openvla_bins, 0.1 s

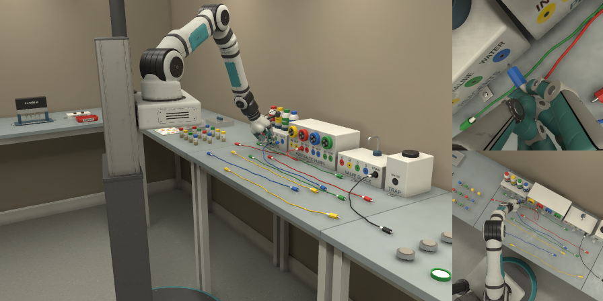R 209 -38 2049, 52 75 41, -77 62 -16, 19, tips 0 30 92, 9 -2 148, -4 -8 129, 7 -12 111, -9 -3 148. Base. Camera 578, -3 -96 -27

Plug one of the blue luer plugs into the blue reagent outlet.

130 128 129 124 128 122 38 128 128 128 128 128 128 128 128 128 128 128 128 128 128 128 128 128 128
